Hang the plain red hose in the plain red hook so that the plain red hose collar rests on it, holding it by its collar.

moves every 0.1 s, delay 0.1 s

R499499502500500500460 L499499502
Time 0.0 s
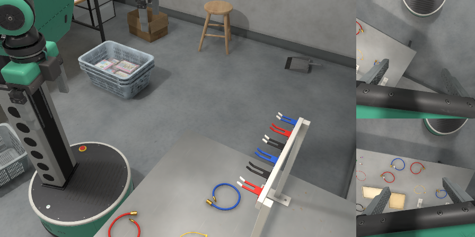C543 R432605368500600500520500598110e348579338 L475607473500600500520500598110e479560566

R500503502500500500460
R503509502499499501460
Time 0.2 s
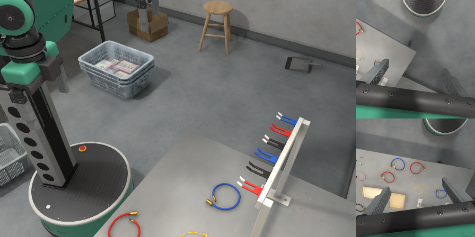C543 R432605368500600500520500598098e348579338 L475607473500600501521499598110e479560566

R507519503499498502460
R511530504499497503460
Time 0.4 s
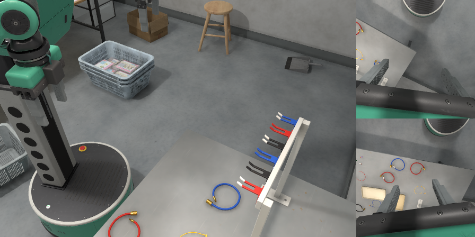C543 R433608368499600499519501598059e349578338 L475607473500600501521499598110e479560566

R514541504498496504474
R518550504498496504500
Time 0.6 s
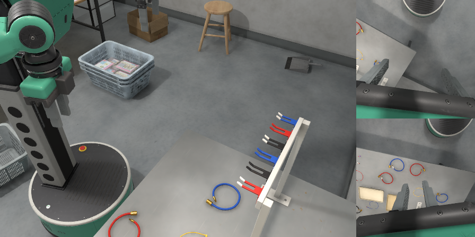C543 R436616369496600499516502599022e351577338 L475607473500600501520499598110e479560566

R519555505498496503500
R519556505499495503500
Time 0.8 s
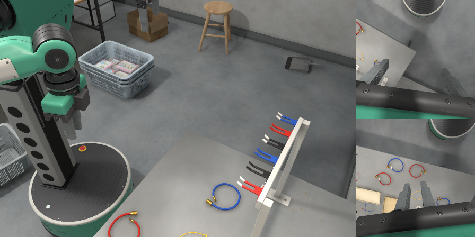C543 R440628370493600497513504599022e355575338 L475607473500600501520499598110e479560566

R518555505499495502500e533498501
R517554505499496502500e535510501
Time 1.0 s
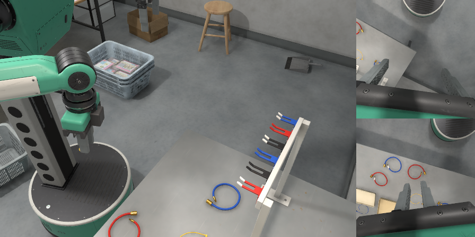C543 R444641371490599496509505599022e362573339 L475607473500600501520499598110e479560566

R517555505500496501500e534520501
R517556504500495501500
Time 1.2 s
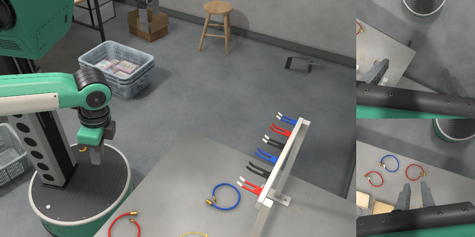C543 R448653372488599495506506600022e369575339 L475607473500600501520499598110e479560566

R517557504500495500500
R517557504500496499500e535520506
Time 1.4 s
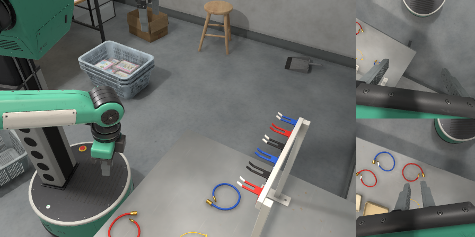C543 R452666372487599495502505600022e377579339 L475607473500600501520499598110e479560566

R515558504501496499500e531525506
R514558503501496499500e532523508
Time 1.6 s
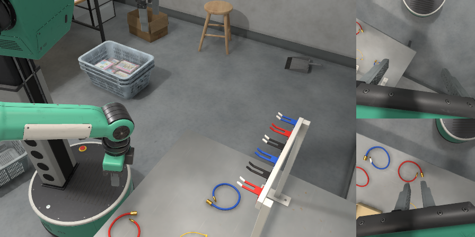C543 R456679373487599495499505600022e384583341 L475607473500600501521499598110e479559566

R514558502501496498500
R513558503502496498500
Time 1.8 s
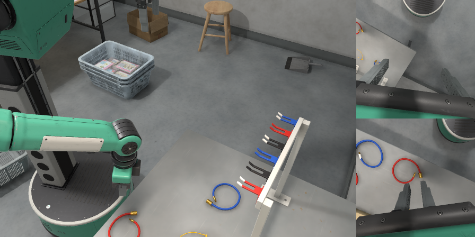C543 R459693374487599496496504600022e391588343 L475607473500600501520499598110e479559566

R510554502502497497500
R508547502502498497500
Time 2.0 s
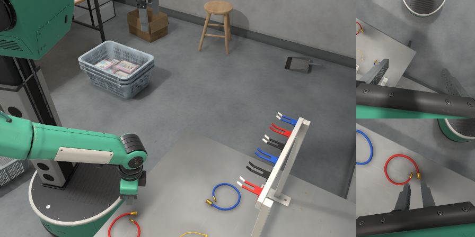C543 R461706374488599497493502600022e397594345 L475607473500600501520500598110e479560566

R506535501501498497500
R503523501e511511507
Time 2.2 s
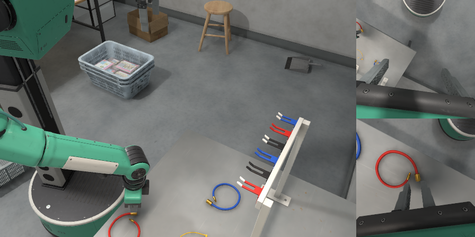C543 R463716375490599499492500600022e401600347 L475607473500600501520499598110e479560566

R501511501500499499500
hold
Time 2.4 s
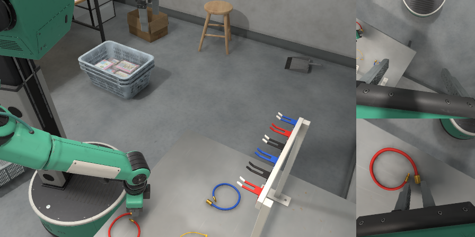C543 R463720375491600499491500600022e403602349 L475607473500600501521499598110e479559566

R500499501
hold
R499499501
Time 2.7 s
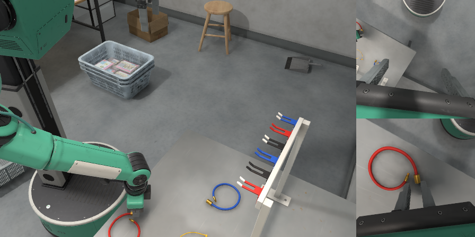C543 R464721375491600499490500600022e404603349 L475607473500600501520500598110e479559566

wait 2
R498498502
hold
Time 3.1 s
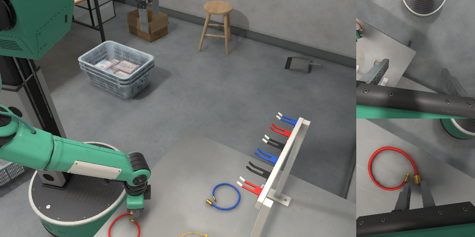C543 R464721375491600499490500600022e404603349 L475607473500600501520500598110e479559565

hold
R499498501
hold
R499499501
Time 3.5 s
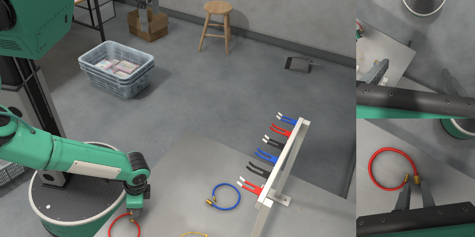C543 R463720375491600499490500600022e404603349 L475607473500600501520500598110e479559565

R500503503500501499500
R501507504
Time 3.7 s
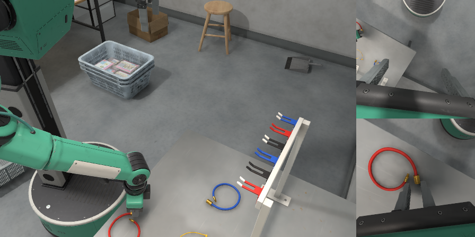C543 R463721375491600499491500600022e404603349 L475607473500600501520500598110e479559565

R501511504500501500500
R500513503
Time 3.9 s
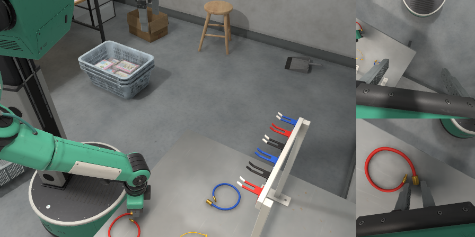C543 R464723376492600499492500600022e404604350 L475607473500600501520500598110e479559565

R500510502
R499506501
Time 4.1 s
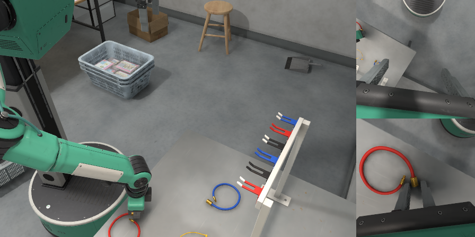C543 R464726376491600499492500600022e406606351 L475607473500600501520500598110e479559565

hold
R499500501
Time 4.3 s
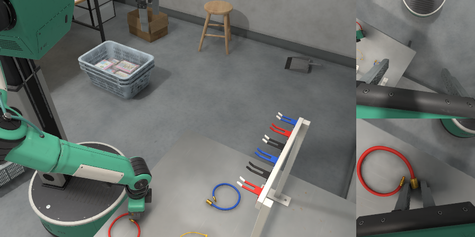C543 R464727376491600499492500600022e406607351 L475607473500600501520500598110e479559565

R499500501500500500478
hold
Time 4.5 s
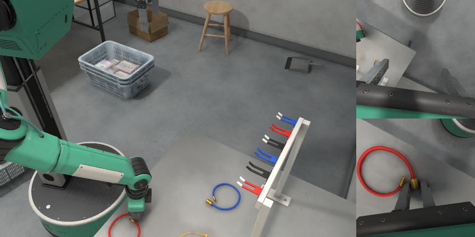C543 R464727376492600499492500600020e406607351 L475607473500600501520500598110e479559565

hold
hold
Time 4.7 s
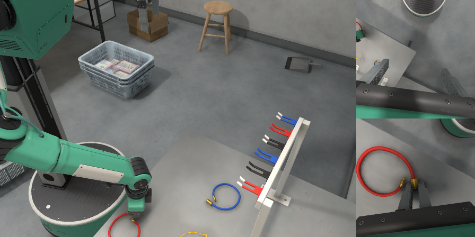C543 R464727376491600500492500600013e406607351 L475607473500600501520500598110e479559565

hold
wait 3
R499493500499502500500
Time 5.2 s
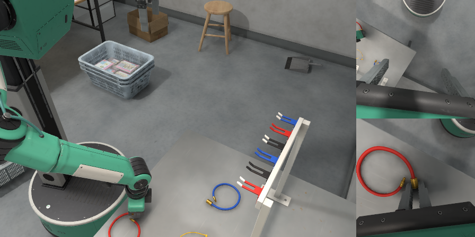C543 R464727376491600500492500600013e406607351 L475607473500600501520500598110e479559565

R499485500499504499500
R499472500497508498500
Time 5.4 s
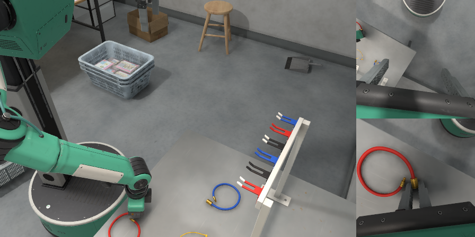C543 R464727376491600500492500600013e406606351 L475607473500600501520500598110e479560565

R499460501495512498500
R500450501493517498500e492474493
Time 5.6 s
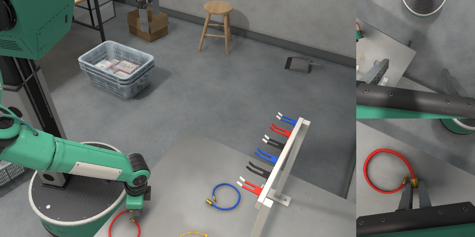C543 R464721376493600498499502600013e404603349 L475607473500600501521499598110e479559565

R500444500492520497500e490473493
R501442500490521496500e490474494
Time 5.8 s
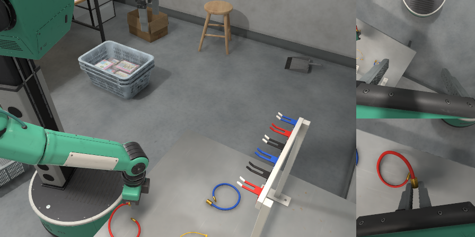C543 R464710376494600494511507599013e401597347 L475607473500600501520499598110e479559566

R502442501488520495500
R505441502487518495500 L499499501
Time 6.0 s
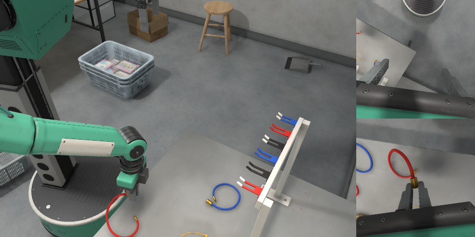C543 R464701375496599489524511597013e398591345 L475607473500600501520500598110e479560566

R508441503486516495500
R513443504486514494500
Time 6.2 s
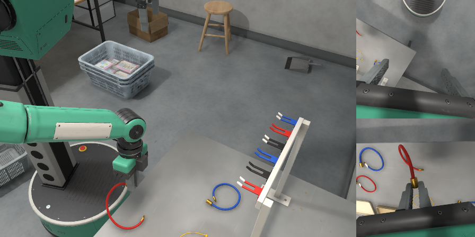C543 R465685375498598478541521589013e396586345 L475607473500600501520499598110e479560565

R519445505485512492500e519477510
R526449507484510491500
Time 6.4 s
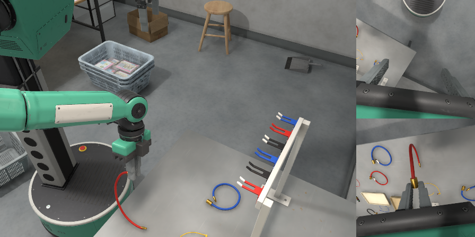C543 R468672376500595468552527581013e398582345 L475607473500600501520499598110e479560565

R533453509484508491500
R540458510484506490500
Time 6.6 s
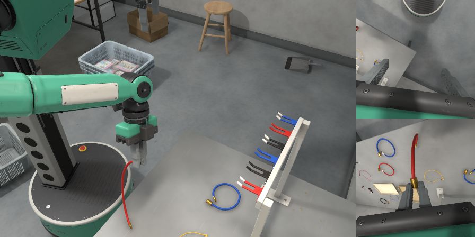C543 R474661377504590457560532573013e403577348 L475607473500600501520499598110e479560565

R545464511484504488500
R550469512483502486500
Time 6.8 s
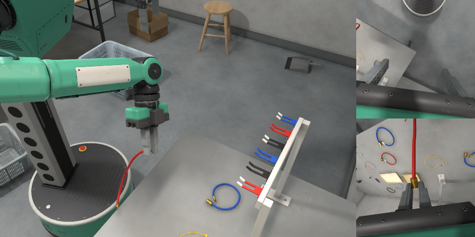C543 R483652379508584447566536566013e410573353 L475607473500600501520499598110e479560565

R553473513483500484500
R555477513483498482500
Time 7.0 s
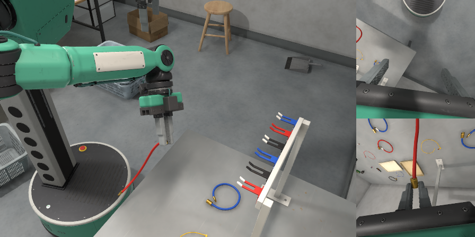C543 R494646381515576436571536560013e419570360 L475607473500600501520499598110e479560565

R556479512484497480500
R557482512485495478500
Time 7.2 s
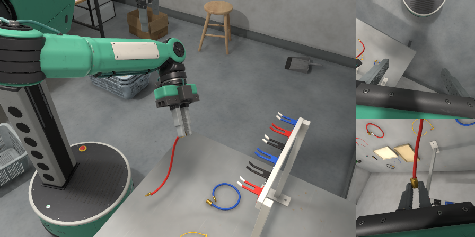C543 R503642384522568430575535557013e427569367 L475607473500600501520499598110e479559565

R557484512485493476500
R557484511486492475500
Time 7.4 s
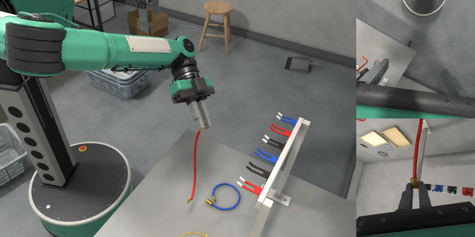C543 R519637387536551422579527555013e434570374 L475607473500600501520499598110e479559565

R555485510487491475500
R547488508490491477500
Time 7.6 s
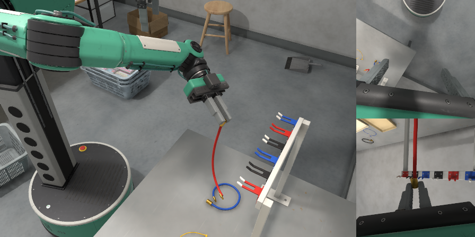C543 R532634390549535420581517557013e440572381 L475607473500600501520500598110e479559565

R539489507493492481500
R527492504495494488500
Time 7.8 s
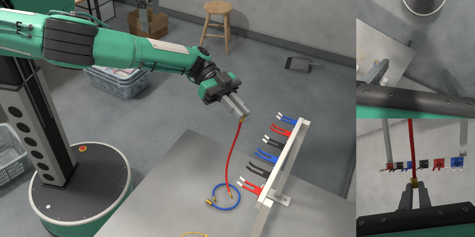C543 R543631392558520421579507561013e444575387 L475607473500600501520500598110e479559565

R516496502497497494500
R507498501499498497500
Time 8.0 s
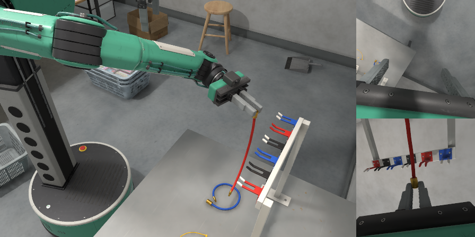C543 R550629393563511423577501564013e446577390 L475607473500600501520500598110e479559565

hold
R498499500
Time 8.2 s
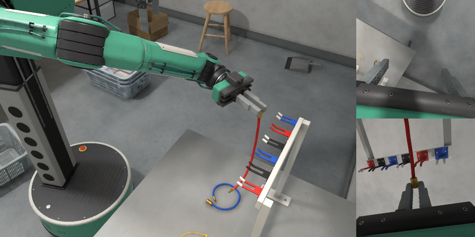C543 R552629393564509424576500565013e447578392 L475607473500600501520500598110e479559565

hold
hold
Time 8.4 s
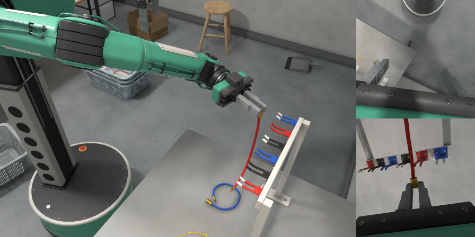C543 R552629393565509424576499565013e447578391 L475607473500600500521500598110e479559565

hold
hold
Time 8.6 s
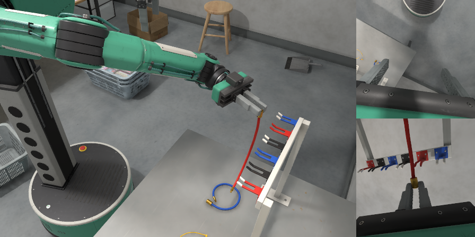C543 R552629393565509424576500565013e447578391 L475607473500600500520500598110e479559565

hold
hold
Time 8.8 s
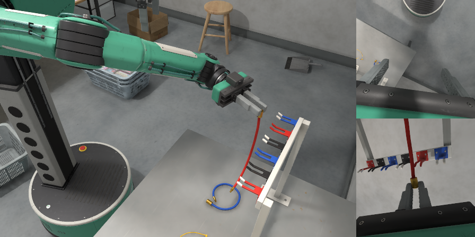C543 R552629393565509424576500565013e447578391 L475607473500600500520500598110e479559565

hold
R502501498
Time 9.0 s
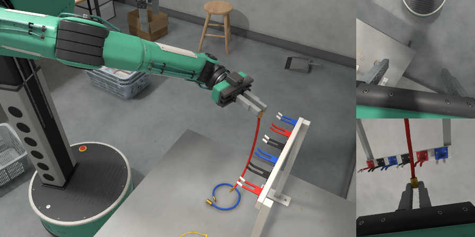C543 R552629393565509424576500565013e447578391 L475607473500600500520500598110e479559565

R507504496
R511505494
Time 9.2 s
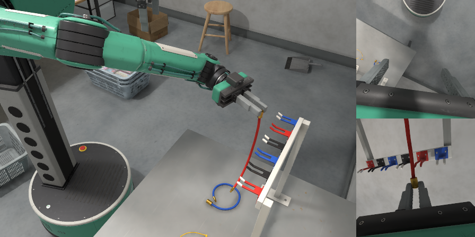C543 R553629392565509424576500565013e447579392 L475607473500600500520500598110e479559565

R514505492499500500500
R514502492
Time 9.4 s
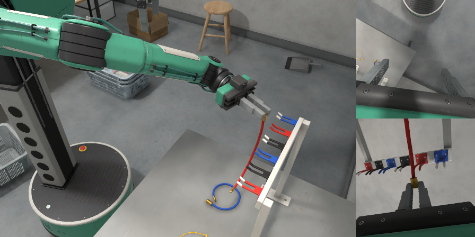C543 R556631391565509424576500565013e448581393 L475607473500600501520500598110e479559565

R512500493
R511499493
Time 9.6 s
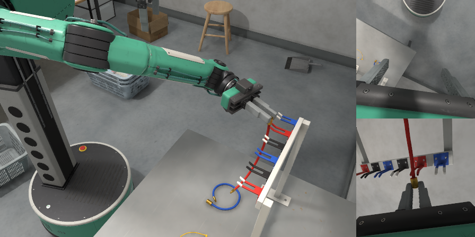C543 R559632389564508424576500565013e449583395 L475607473500600501520500598110e479559565

R510500494
R507502496
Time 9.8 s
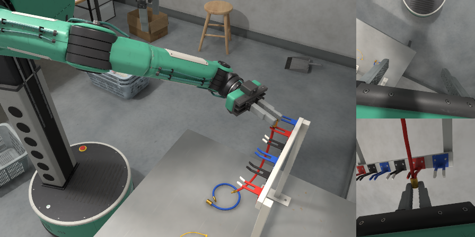C543 R562632387564508424576500565013e450584396 L475607473500600501520500598110e479559565

R503504498
R500504500
